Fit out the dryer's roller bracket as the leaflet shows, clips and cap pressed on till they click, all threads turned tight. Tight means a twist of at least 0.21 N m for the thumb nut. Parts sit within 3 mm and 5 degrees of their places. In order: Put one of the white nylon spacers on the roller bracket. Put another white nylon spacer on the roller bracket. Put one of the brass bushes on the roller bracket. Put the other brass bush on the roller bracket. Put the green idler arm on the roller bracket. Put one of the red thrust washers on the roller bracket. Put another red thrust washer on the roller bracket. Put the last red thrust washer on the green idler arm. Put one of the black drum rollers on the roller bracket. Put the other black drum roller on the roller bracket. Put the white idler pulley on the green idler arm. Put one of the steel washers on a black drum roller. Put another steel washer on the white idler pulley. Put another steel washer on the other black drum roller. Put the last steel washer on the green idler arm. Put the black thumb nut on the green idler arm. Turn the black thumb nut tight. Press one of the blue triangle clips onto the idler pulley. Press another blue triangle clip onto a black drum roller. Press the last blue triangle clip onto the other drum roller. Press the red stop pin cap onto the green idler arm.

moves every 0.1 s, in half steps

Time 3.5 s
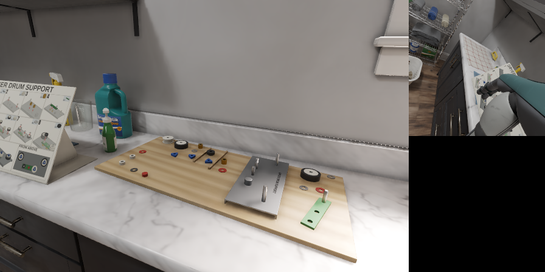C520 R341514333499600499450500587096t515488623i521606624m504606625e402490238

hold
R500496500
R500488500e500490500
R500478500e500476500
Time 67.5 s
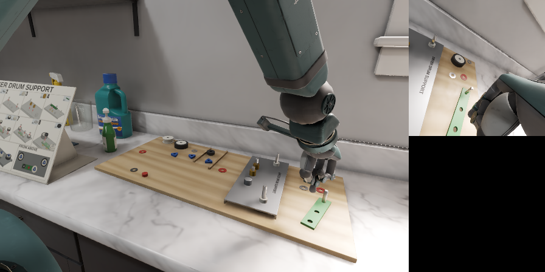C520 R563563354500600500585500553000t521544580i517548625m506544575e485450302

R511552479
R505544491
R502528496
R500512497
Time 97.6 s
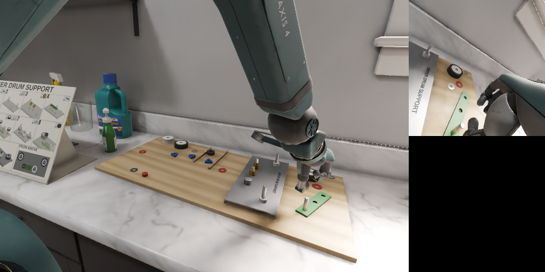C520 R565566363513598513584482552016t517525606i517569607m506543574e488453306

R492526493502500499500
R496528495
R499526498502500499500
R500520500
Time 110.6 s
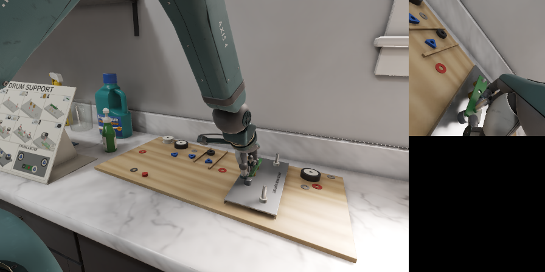C520 R534573387518598499547492588008t518530607i518562608m506545563e480454317

hold
hold
hold
R500500500502500499500
R499502498503500498500
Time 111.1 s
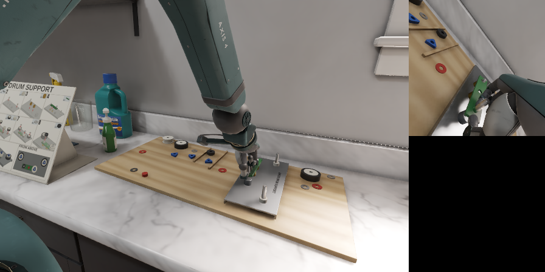C520 R534573387518598500547492588008t518530607i518562608m506545563e480454318

R499504498505500496500
R499506498505498496500
R500506500502498496500
R500504500503498498500
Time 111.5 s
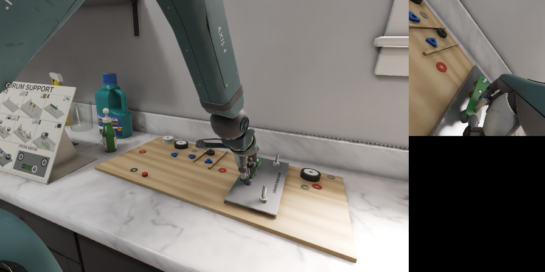C520 R534574387521598502546488588008t518530607i518562608m506545563e480455318

R500502500
R502502499502500499500
hold
R500500497500500500500
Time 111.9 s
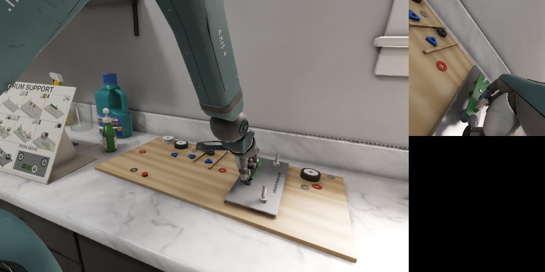C520 R535575387522598503546487588008t518530607i518562608m506545563e481455318

R496500501
R492500503500498500500
R494500505
hold
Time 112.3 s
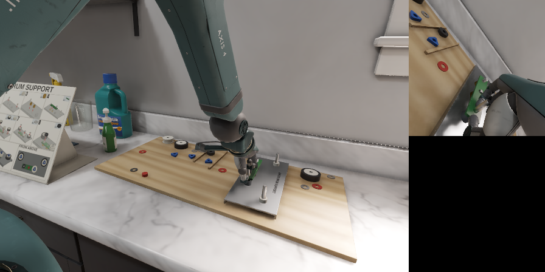C520 R534575387521598503546487588008t518530607i518562608m506545563e480455319

R500500503
R501502502
hold
R498500501
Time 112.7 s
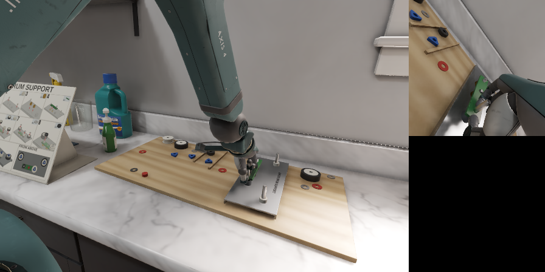C520 R534575387521598503546487588008t518530607i518562608m506545563e481455319

hold
hold
R503498500497500502500
R504498499495500504500
R504498499497500502500
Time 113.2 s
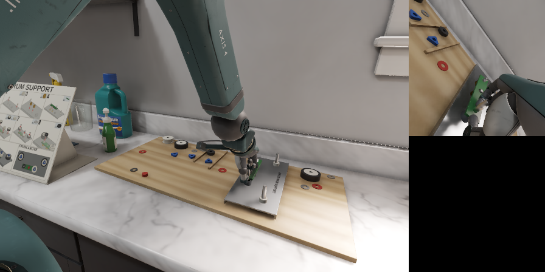C520 R535575387520598501546490588008t518530607i518562608m506545563e481455319

R502498499
R496500501
R491500502500498500500
R492500503
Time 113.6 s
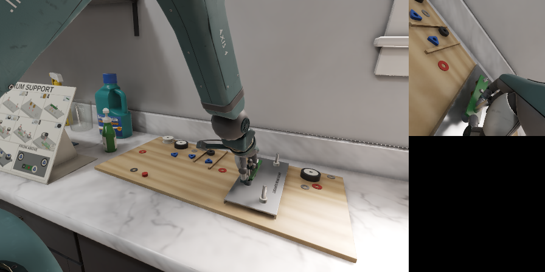C520 R534575387520598501546490588007t518530607i518562608m506545563e480455319

R497500505
R500500503
R501500502
hold
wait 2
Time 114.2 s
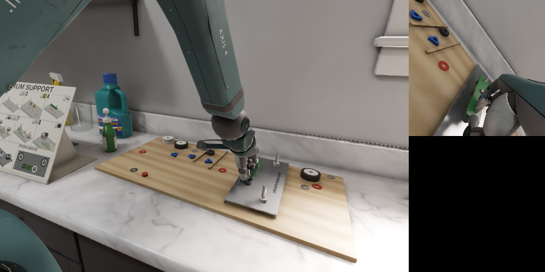C520 R534575387519598500546490588008t518530607i518562608m506545563e481455319

Rt500503499i501496499
R498500501500500500500t499500500i500499500
R500500500t500498500i500502500
Rt500496500i500504499
Rt500493500i499508499m500500502
Rt499496500m500497505
